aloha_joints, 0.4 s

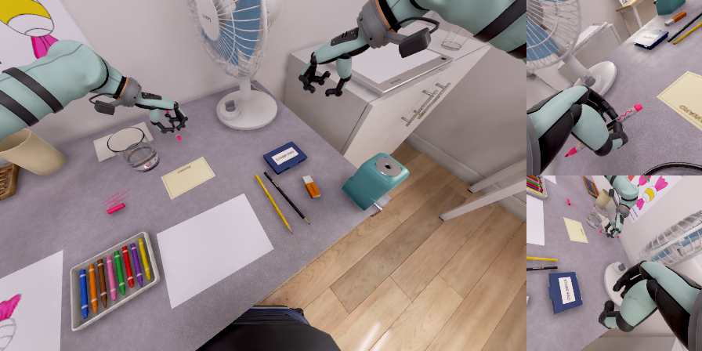R joints 114 66 -68 87 136 -80 3, 629 -118 178, 0 -1 -100, 38 92 -1, 10, tips 14 23 90, 15 56 91, 6 37 62. L joints 95 71 -66 74 143 -75 -15, 662 240 49, -16 -11 -98, -54 84 0, 1, tips 15 -28 90, 16 -46 92, 6 -37 55. Torso joints 66. Base. Head 0 33. Camera 288 0 390, 55 0 -83, 0 -100 0
[1.656, 1.234, -1.160, 1.293, 2.498, -1.313, -0.255, 0.01, 0.015, -0.028, 0.090, 0.016, -0.046, 0.092, 0.006, -0.037, 0.055, 1.995, 1.151, -1.178, 1.523, 2.368, -1.391, 0.051, 0.13, 0.014, 0.023, 0.090, 0.015, 0.056, 0.091, 0.006, 0.037, 0.062, 0.066, 0.000, 0.000, 0.000, -0.001, 0.576]

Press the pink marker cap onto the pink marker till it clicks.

[1.700, 1.313, -1.156, 1.464, 2.403, -1.259, -0.159, 0.00, 0.016, -0.034, 0.088, 0.017, -0.040, 0.089, 0.006, -0.038, 0.054, 2.095, 1.192, -1.322, 1.678, 2.016, -1.248, 0.654, 0.13, 0.015, 0.023, 0.090, 0.015, 0.056, 0.091, 0.006, 0.037, 0.062, 0.066, 0.000, 0.000, 0.000, -0.001, 0.576]
